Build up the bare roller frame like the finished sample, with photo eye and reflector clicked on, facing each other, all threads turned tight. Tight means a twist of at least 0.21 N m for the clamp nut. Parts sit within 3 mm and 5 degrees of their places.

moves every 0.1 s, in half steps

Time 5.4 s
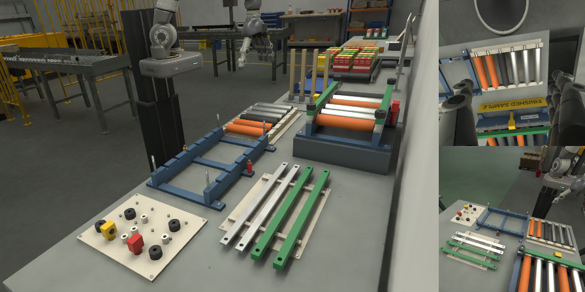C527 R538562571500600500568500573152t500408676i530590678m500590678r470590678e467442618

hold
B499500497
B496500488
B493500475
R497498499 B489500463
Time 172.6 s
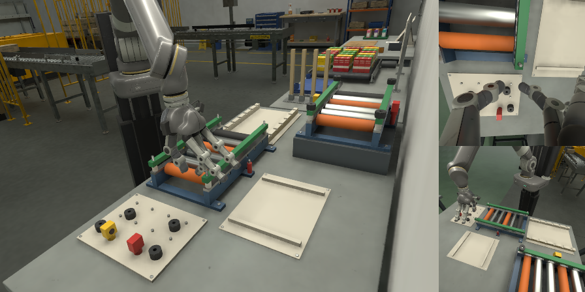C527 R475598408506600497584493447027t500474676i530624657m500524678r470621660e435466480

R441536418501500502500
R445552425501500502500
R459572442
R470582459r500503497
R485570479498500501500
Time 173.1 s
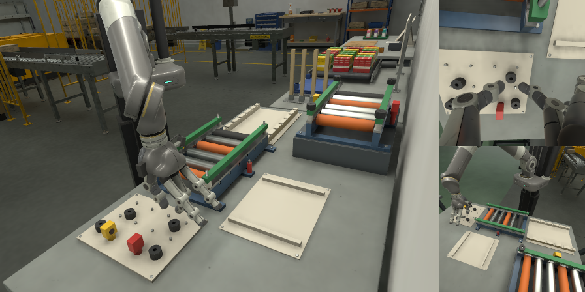C527 R462615392505600498585495447027t500474676i530624657m500524678r470620661e431482466

R496550493i500500499
R500526500r500503497
Ri500501499
Rr500503497
Rr500503497
R502502499t500495500m500505500r500503497
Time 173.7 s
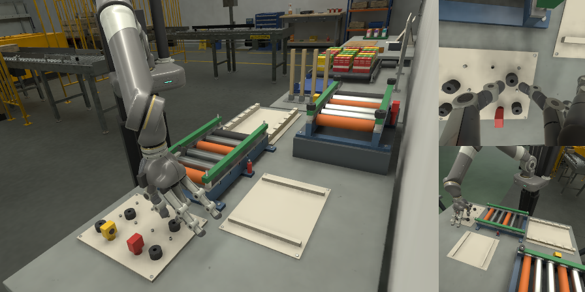C527 R462620391505600497585494447027t500474676i530625656m500524678r470618663e431487463

R503516501r500507494
R503530501
R503532501r500507494
R502526499498502501500
R500514500
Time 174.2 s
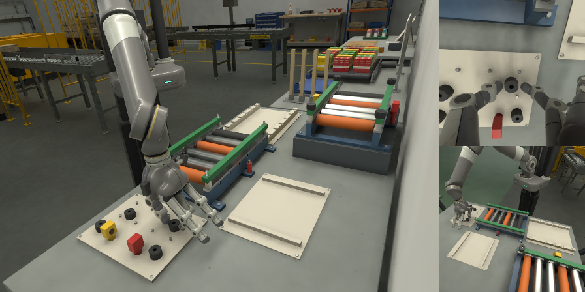C527 R463626391505600497584494446036t500469676i530625656m500529678r470624657e432491461

hold
hold
Rt500508500m500493500
Rt500502500i500499501m500497500
R500502500t500509498i500495505m500486496r500497502
Rt500517494i500493506m500474490r500494505
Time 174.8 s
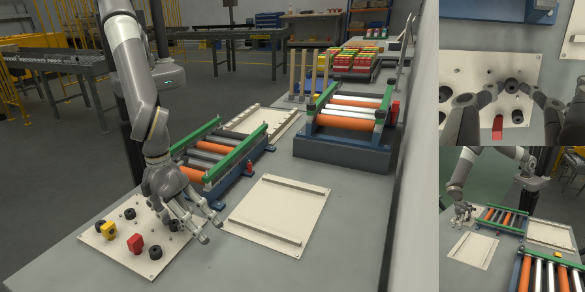C527 R463627391505600497584494446027t500473675i530624657m500524677r470624658e433491461

Rt500522492i500493506m500468486r500492507
Rt500521492i500492506m500472488r500492506
R500490500t500522492i500492506m500472488r500492506
R500470500t500521492i500492506r500492506
R501446502i500492505m500471487r500492505
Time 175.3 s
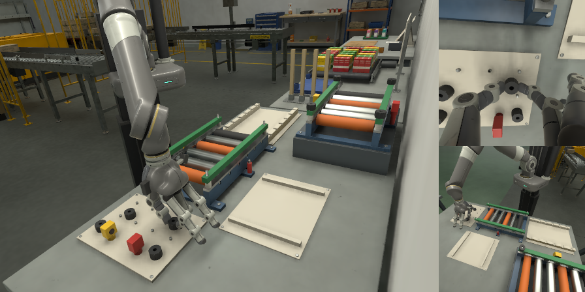C527 R463624391505600496584494446021t500476675i530612667m500521676r470613667e432489462

R504428507i500492505r500492505
R511418522i500492505r500494504
R523416541i500492505r500493504
R534424561503500501500
R540440574i500497502r500497501
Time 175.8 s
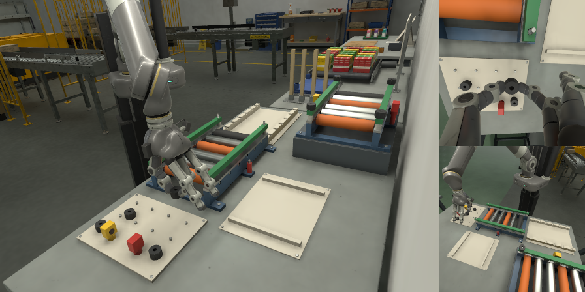C527 R468603400505600496584494446021t500476675i530601674m500521676r470602674e433472473

R541458586i500499500r500498501
R541470592r500497501
R541480596
R539488599i500498501r500497501
R535492600i500497501r500497501
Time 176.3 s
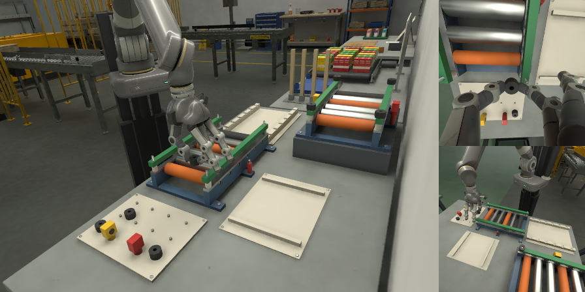C527 R479595425505600496584494446021t500476675i530599674m500521676r470597675e437459488

R532492601
R530492602
R528494602i500498501
R526494603
R522492604
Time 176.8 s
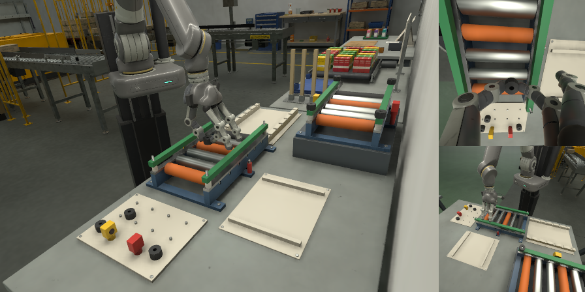C527 R487594453505600496584494446021t500476675i530595676m500521676r470595676e440450503

R518492603
R516494604
R514494605
R510494606
R507492605
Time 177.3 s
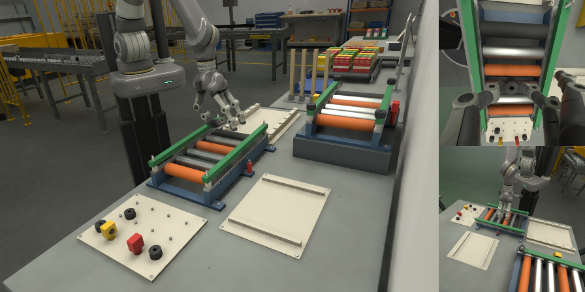C527 R492592482505600496584494446021t500476675i530595676m500521676r470595676e440443518

R506492605
R504494606
R502494606
R499494603
R497494599
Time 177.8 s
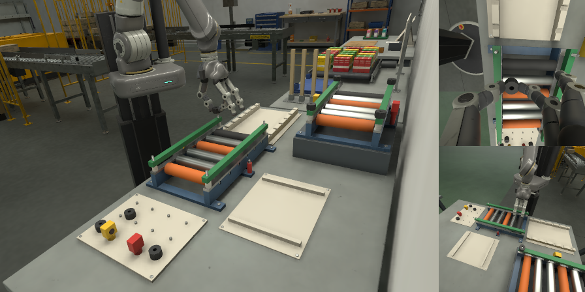C527 R493590508505600496584494446021t500476675i530595676m500521676r470595676e437439532

R497496583
R498496559
R499498536
hold
hold
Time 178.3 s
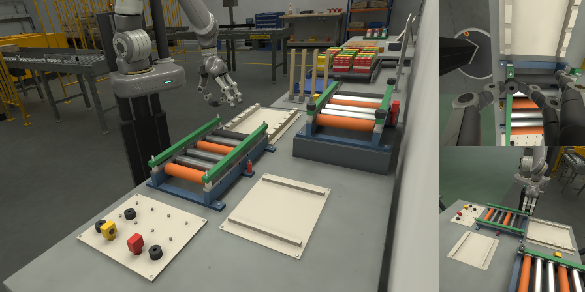C527 R493589525504600496584494446021t500476675i530595676m500521676r470595676e435438538

R500500500
hold
R501508502
R504524505
R504534505502498499500
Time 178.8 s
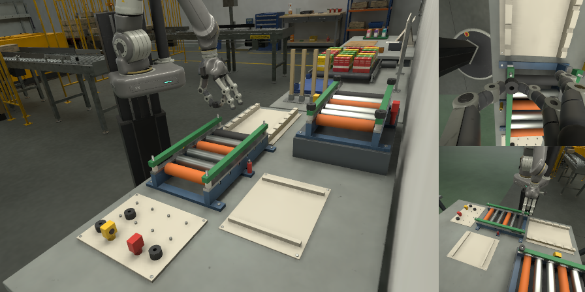C527 R493591526504600497584495446021t500476675i530595676m500521676r470595676e438439536

R504538505
R501534504
R501526502
R500520500
R500518500
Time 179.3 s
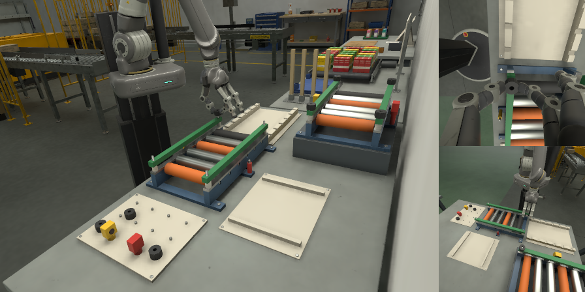C527 R494600527504600498585495447021t500476675i530595676m500521676r470595676e447442533

R500514500500524500500
R498506501500570500500
R498502501499600498500
R498502501498608501500
R498502501498610501500
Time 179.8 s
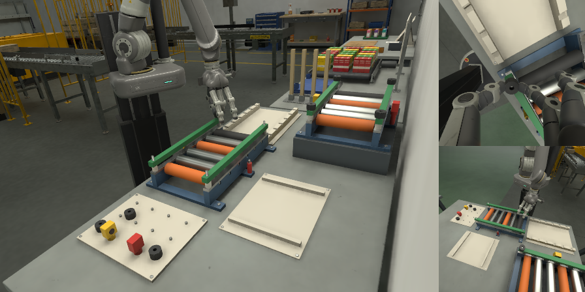C527 R493601527502600495535495406021t500476675i530595676m500521676r470595676e451443539

R498502501500610500500
R498502501500584500500
R498502501500540500500
hold
hold
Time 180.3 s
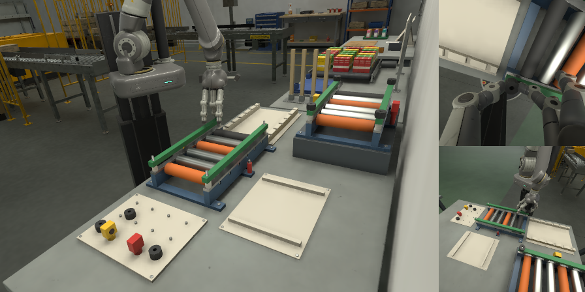C527 R493601527499600495476495403021t500476675i530595676m500521676r470595676e453443543

R498504501504498501500t500515495m500477491
R497504499511492501500t500505499m500492498
R499502498508454500500t500499500m500501500
R500504500504412501500t500498500m500502500
R498504501502392499500t500497499m500503500
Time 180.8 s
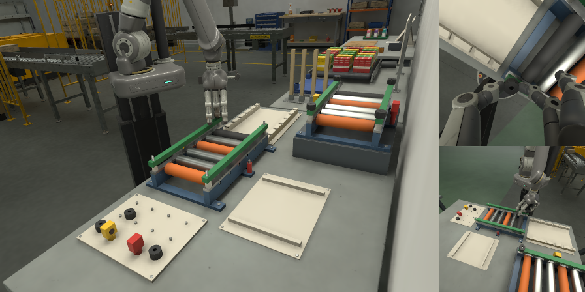C527 R493602527500600500509500400025t500474675i530595676m500523677r470595676e452444537

R500502500500388500500t500496500m500503500
R500498500500390500500t500486500i500515492m500513500r500514493
R504498499500400500500t500481501i500519489m500521501r500517491
R519502488500438500500t500484501i500519489m500517501r500517490
R536504480i500516489r500515489
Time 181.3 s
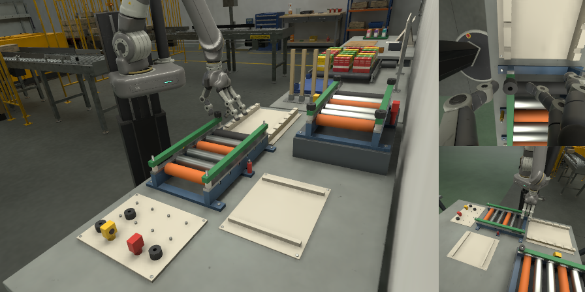C527 R495602526500600499584499446059t500458676i530611667m500541678r470610668e451444531

R545504496t500496500i500512491r500513490
R546500513i500508493r500511492
R554498504500500500500
R553498481t500505500
R534500456t500506500i500504496
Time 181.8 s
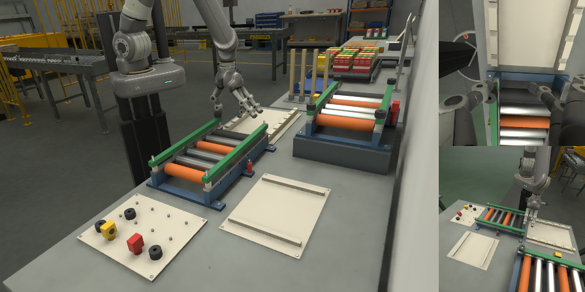C527 R506602526499600500585500447070t500450676i530621660m500543678r470624658e458448529

R508500439t500507499r500501498
R473500446t500503500
R448500466r500503497
R444500501499500498500r500503497
R450500528t500497500r500503497
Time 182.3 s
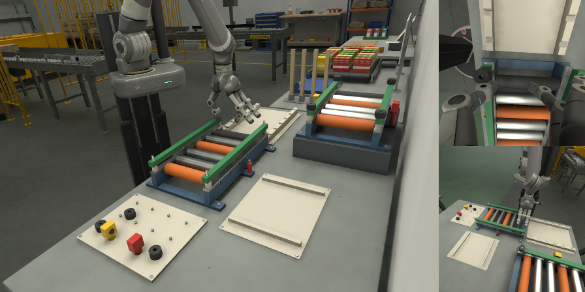C527 R502602515500600500585500447060t500459675i530621660m500544678r470621660e454447524

R473500546t500495500r500503497
R494500556t500493500r500503497
R526500557t500493501r500503497
R548500540
R554500506r500503497
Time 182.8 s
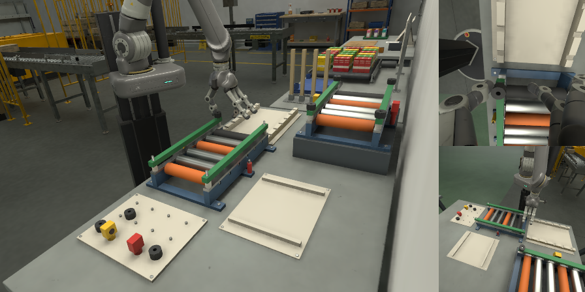C527 R502603526500600499585500448070t500450676i530621660m500543678r470618663e455446530

R550498478t500503500r500503497
R532498456t500505500r500503497
R510500438t500508499
R473502441r500505496
R446500462t500502500
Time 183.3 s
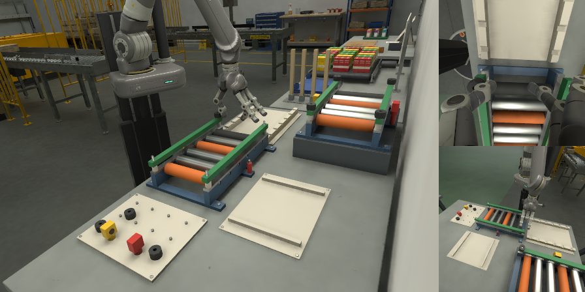C527 R509603517500600500584500446064t500456676i530621660m500544678r470616665e457449525

R441498499
R452500528t500497500r500505496
R474500544t500496500r500505496
R494500556t500493501
R525500559t500492501
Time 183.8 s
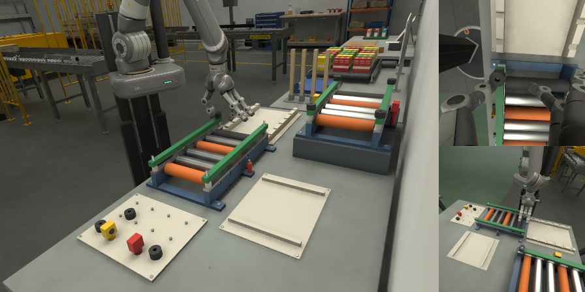C527 R497602521500600500585500448066t500454676i530621660m500544678r470623658e453446528

R549500541
R554500506t500501500
R550498478t500503500
R532498456t500505500
R510500438t500508500
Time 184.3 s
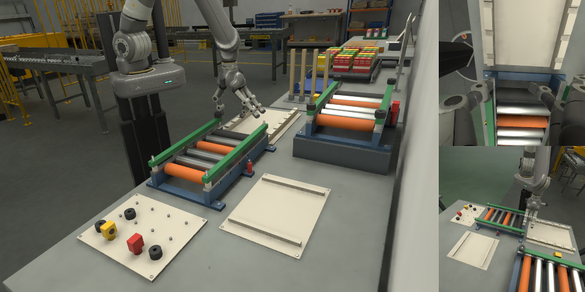C527 R510602523500600500584500446071t500449676i530621660m500544678r470625657e459448528

R473502441t500507499
R446500460
R441500498
R452500528t500498500
R474500546t500496501
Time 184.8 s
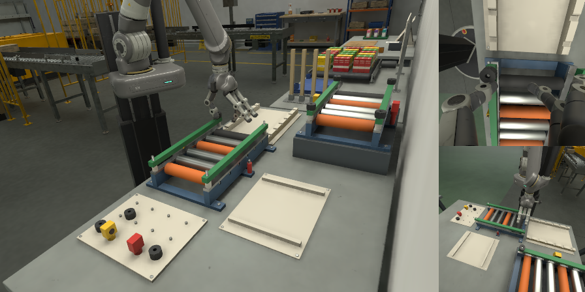C527 R499602516500600500585500447060t500460675i530621660m500544678r470625657e453446526

R493500552t500494501
R507498542t500494501
R510500520
hold
R499500496t500502500
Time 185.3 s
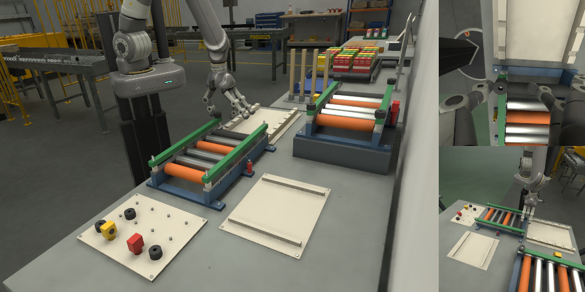C527 R498602524500600500585500447069t500451676i530621660m500544678r470625657e453445529

R503500501
R521500512t500503500
R539500519t500504500
R551498503
R553498481t500506499e521516481
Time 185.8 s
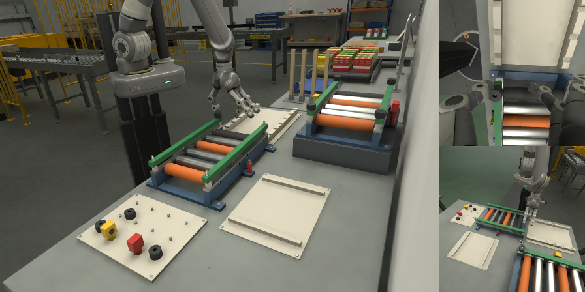C527 R505602526500600500585500447070t500450676i530621660m500544678r470625657e457447530

R534500456t500507499
R508500439t500508499
R473500446
R450500467t500501500
R448500500t500497500
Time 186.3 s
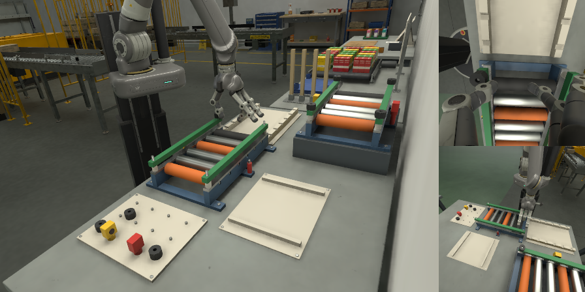C527 R504602514500600500585500447061t500459675i530621660m500544678r470625657e455448523

R453500525
R472500544t500494501
R494500556t500492501
R527500554t500493501
R549500537t500497500
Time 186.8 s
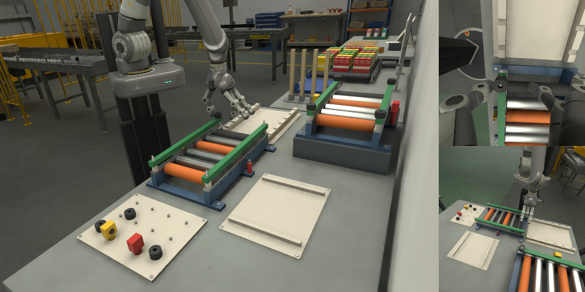C527 R499602524500600500585500448069t500451676i530621660m500544678r470625657e454446529

R554500506t500501500
R550498480t500503500
R535498458t500506500
R512500438t500509500
R475500439t500509499
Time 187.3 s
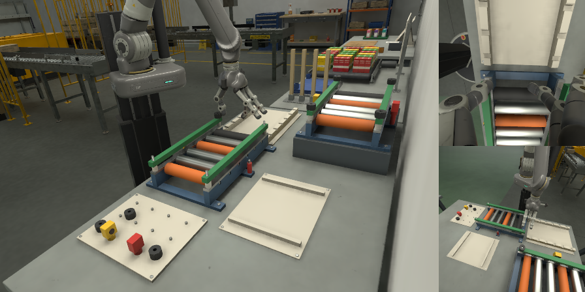C527 R510602520500600500584500445068t500452676i530621660m500544678r470625657e458449526

R444502455t500505500
R441500498
R455500529
R478500544t500497500
R498500553t500494500
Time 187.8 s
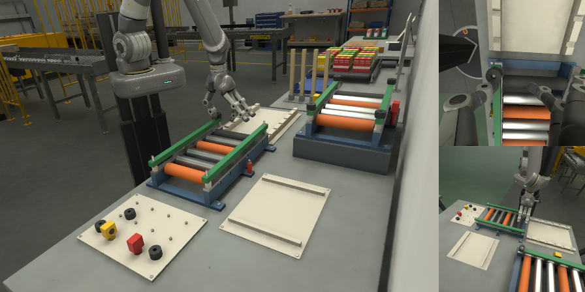C527 R497603518500600500585500447060t500460676i530621660m500544678r470625657e452446526

R528498556t500493500
R550500541t500498500
R557500507
R552500478t500503500
R534498454t500505500
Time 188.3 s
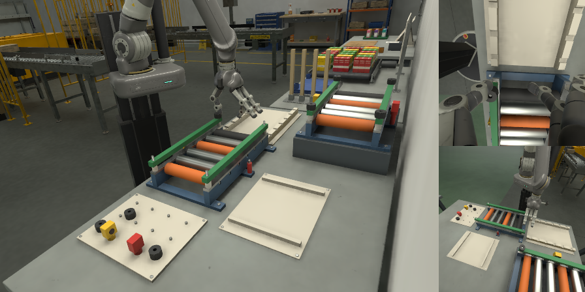C527 R507603525500600500585500447072t500448676i530621660m500544678r470625657e458448528

R512498438t500508500
R477500438
R443502453t500504500
R440500496
R455500531t500499500
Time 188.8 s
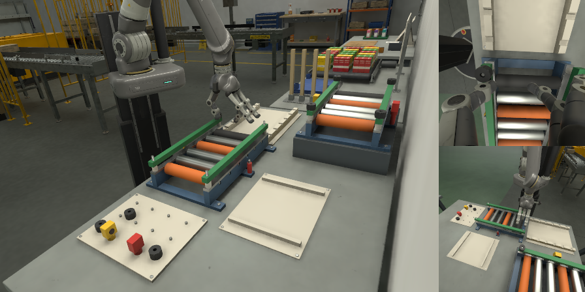C527 R501602515500600500584500446063t500457676i530621660m500544678r470625657e454447524

R478500544t500498500
R488500556t500492500
R483500560497502497500t500489501
R473500563495504491500t500484502
R485498545t500487501
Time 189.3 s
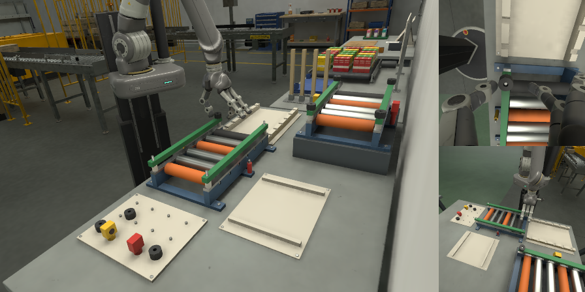C527 R495602526504600498585496448064t500456676i530621660m500544678r470625657e450444532

Rt500497500
R499500490t500501500
Rt500503500
Rt500504500i500503497m500496500
Rt500511500m500488500
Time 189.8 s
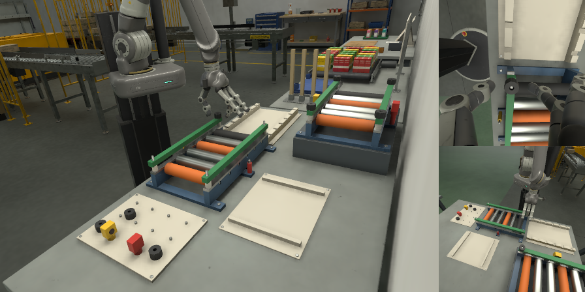C527 R494602527504600497585495447066t500453676i530621660m500543678r470625657e450443533

R499500498t500512500
Rt500512500m500488500
Rt500512500m500488500
Rt500512500m500488500
Rt500512500m500490500
